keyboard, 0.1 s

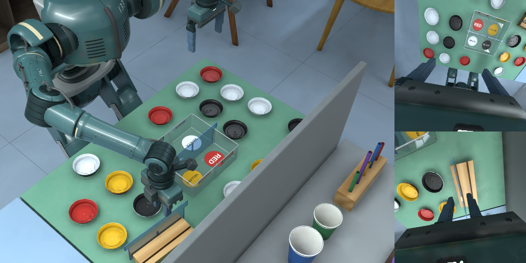R -58 1136 740, 0 100 0, 68 0 -74, 30. L 51 916 1173, 0 100 0, -64 0 -77, 110. Base. Camera 2072, 2 75 66, 100 -3 0

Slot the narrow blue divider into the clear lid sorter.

R> f16 x8
